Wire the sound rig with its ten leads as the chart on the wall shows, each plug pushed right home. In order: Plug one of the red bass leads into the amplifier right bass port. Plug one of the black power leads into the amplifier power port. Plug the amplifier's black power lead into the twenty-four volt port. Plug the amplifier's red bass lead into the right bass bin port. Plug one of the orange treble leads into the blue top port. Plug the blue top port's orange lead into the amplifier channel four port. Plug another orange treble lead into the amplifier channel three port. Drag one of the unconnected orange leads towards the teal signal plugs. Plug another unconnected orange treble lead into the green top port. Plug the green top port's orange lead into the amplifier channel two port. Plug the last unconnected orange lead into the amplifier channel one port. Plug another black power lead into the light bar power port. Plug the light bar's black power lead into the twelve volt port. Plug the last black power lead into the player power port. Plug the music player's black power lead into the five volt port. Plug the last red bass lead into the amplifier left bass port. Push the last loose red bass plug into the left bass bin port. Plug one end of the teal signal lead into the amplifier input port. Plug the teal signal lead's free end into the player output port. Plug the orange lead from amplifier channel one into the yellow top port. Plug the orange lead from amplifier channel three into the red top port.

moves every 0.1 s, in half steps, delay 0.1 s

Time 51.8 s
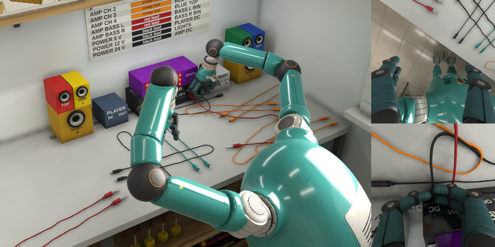C534 R519802749478597507421486440004t500488630i512509631m488510631e601755718 L488743578500600500543500590126t500575645i512426647m488426647e480718512

R488498519505500505500
R491498516
hold
hold
hold
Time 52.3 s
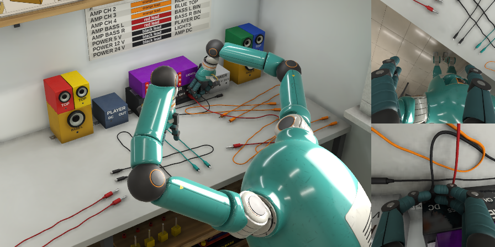C534 R519802750477597509421486440004t500488630i512509631m488510631e601755718 L488743578500600500543500590126t500575645i512426647m488426647e480718512

hold
hold
hold
hold
hold
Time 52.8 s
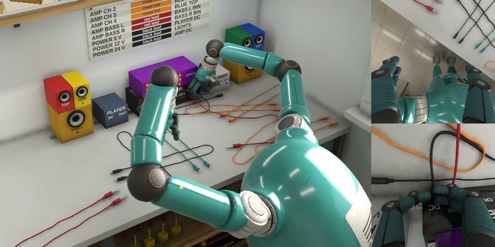C534 R519802750477597509421486440004t500488630i512509631m488510631e601755718 L488743578500600500543500590126t500575645i512426647m488426647e480718512

hold
R497496507t500513491i500490494m500488493
R500498500t500506495i500497497m500496496
R502498500t500497499i500505500m500504499
R500498500500500500500t500494500i500507500m500507499
R500498500t500494500i500508500m500507500
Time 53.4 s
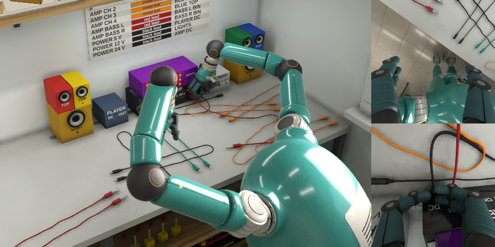C534 R519802750476597509421486440005t500488629i512510630m488510631e603754717 L488743578500600500543500590126t500575645i512426647m488426647e480718512

Ri500505500
Rt500499500i500502500m500502500
hold
R500498500
R502484498
